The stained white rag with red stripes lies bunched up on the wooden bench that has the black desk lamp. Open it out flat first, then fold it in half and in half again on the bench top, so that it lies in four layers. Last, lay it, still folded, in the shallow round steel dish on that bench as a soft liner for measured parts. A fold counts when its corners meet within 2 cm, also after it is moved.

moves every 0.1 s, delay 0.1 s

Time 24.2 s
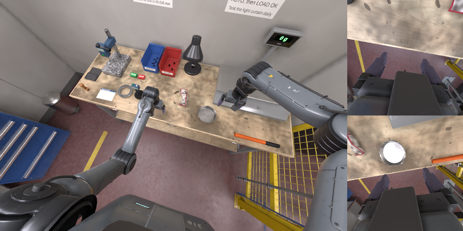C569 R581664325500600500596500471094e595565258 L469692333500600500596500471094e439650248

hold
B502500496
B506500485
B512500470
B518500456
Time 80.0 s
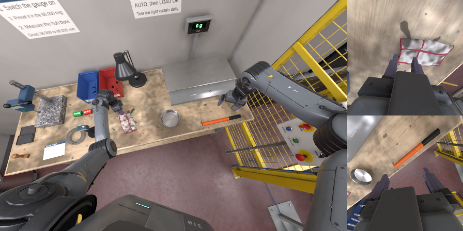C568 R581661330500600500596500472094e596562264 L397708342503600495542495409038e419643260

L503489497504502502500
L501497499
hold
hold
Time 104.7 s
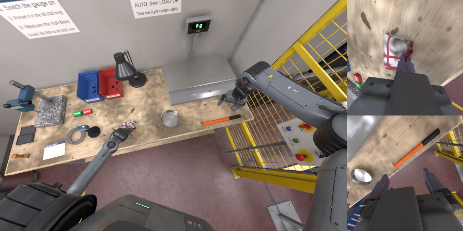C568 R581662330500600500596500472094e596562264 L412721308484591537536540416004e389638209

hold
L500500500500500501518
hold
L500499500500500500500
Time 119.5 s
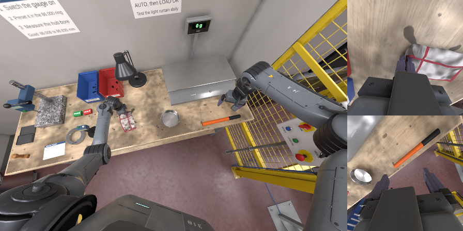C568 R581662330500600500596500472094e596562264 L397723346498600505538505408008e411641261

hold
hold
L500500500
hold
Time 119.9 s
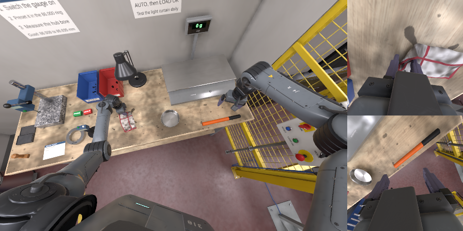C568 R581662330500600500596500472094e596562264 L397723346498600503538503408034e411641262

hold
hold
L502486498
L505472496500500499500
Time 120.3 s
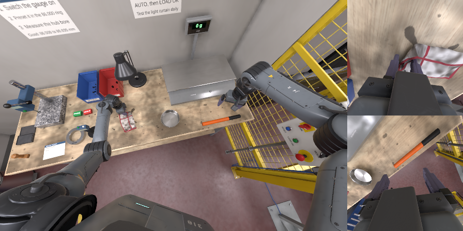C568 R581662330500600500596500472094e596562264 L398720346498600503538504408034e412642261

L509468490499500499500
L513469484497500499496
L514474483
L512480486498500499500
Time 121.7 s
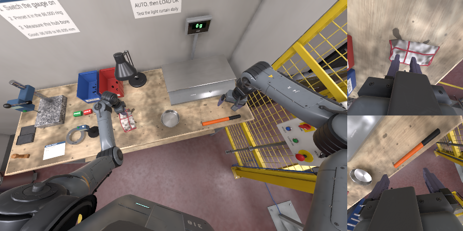C568 R581661330500600500596500472094e596562264 L406708339500600500539500408030e422646254

L510530500
L507528500
L503524500
L501519500
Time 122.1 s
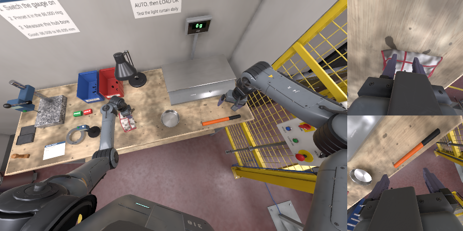C568 R581661330500600500596500472094e596562264 L410721338500600500539500408044e417645254

L500513500
L500506500
L500501500
L501491499
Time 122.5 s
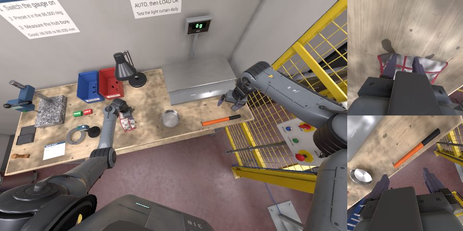C568 R581662330500600500596500472094e596562264 L410725339500600500539500408044e416645254

L499480500
L492472505
L485469511500500500491
L481474515
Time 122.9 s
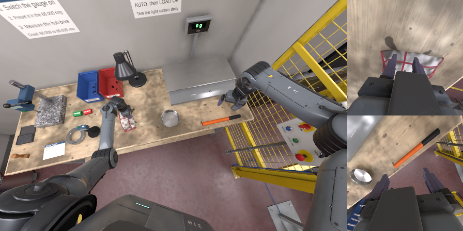C568 R581662330500600500596500472094e595562264 L408715340500600500539500408044e419645256

L479482516
L480487514
L484489511
L492495506
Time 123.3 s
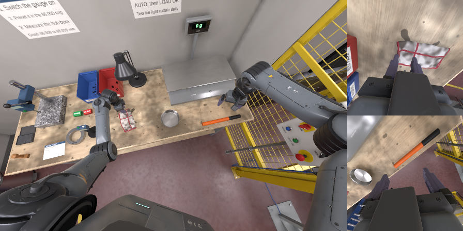C568 R581661330500600500596500472094e596562264 L399707346500600500539500408035e416642263

hold
L500500500
hold
L500502501500500500492
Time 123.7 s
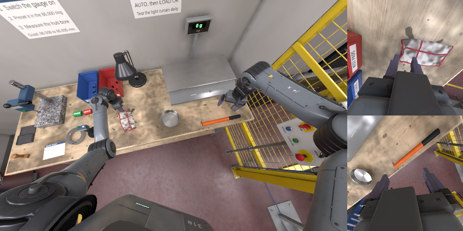C568 R581661330500600500596500472094e596562264 L398707347500600500539500408035e416641263

L496515502499498500500
L491529504499496500500
L491533504499496500500
L494531502
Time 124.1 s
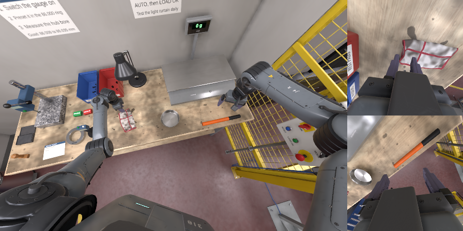C568 R581662330500600500596500472094e595562264 L395715349500600498542498409027e410638267

L498525501
L499518500
L500509500
hold
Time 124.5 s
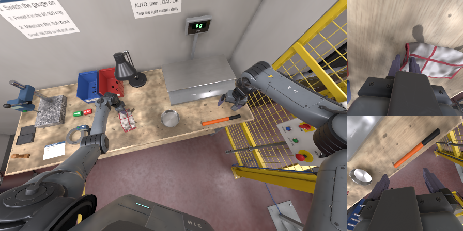C568 R581661330500600500596500472094e596562264 L394725349500600498543498410027e409636270

L500503498500500500495
hold
hold
hold
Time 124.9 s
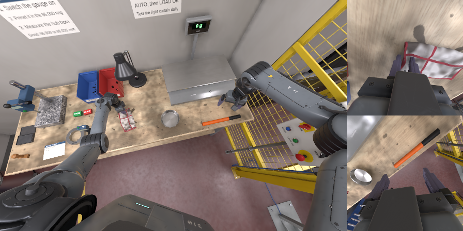C568 R581662330500600500596500472094e596562264 L394725349501600498543498410023e409636270

L501503498500500500494
L501503497
L502503497500500500495
L502503496
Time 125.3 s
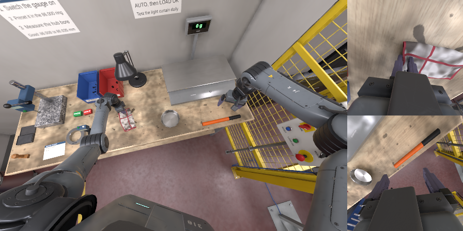C568 R581662330500600500596500472094e596562264 L394725349501600498543498410012e409636269

L502503496499500500494
L503503495499500499494
L503503495499500499500
L503503494
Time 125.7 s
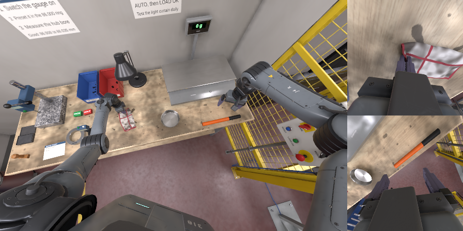C568 R581662330500600500596500472094e596562264 L395725348502600497543497410006e409637269

hold
L502503496499500500500
hold
hold
L502491497500500500500e506507492
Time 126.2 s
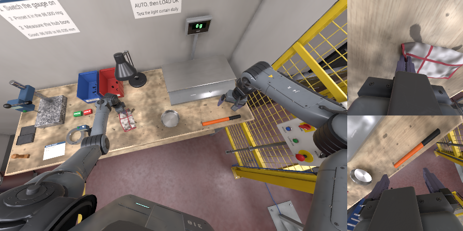C568 R581661330500600500596500472094e596562264 L395725347501600497543497410006e409637268

L502479496501500500500e509511485
L502474497502500501500
L500475499502500501500
L500485499501500501500
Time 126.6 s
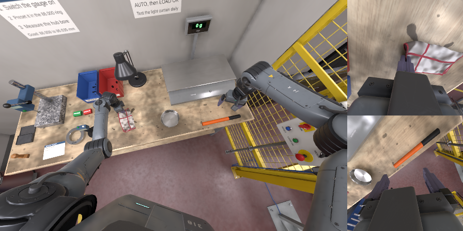C568 R581661330500600500596500472094e595562264 L396716346500600499543499410003e413641263

hold
L500500500
hold
hold
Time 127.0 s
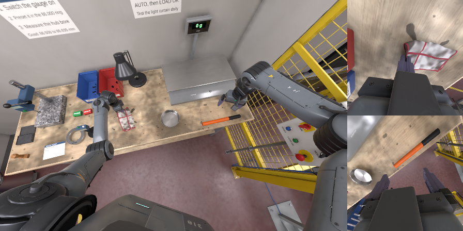C568 R581661330500600500596500472094e596562264 L396714346500600500543500410003e413641262

hold
L503489495502500500500
L505479490503500501500
L508477485503500502500
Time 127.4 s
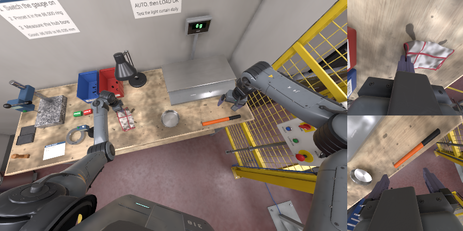C568 R581661330500600500596500472094e596562264 L397709344499600502543502410003e416644258

L509476483504500502500
L510479479506499503500
L512485476509499504500
L513494473510501505500
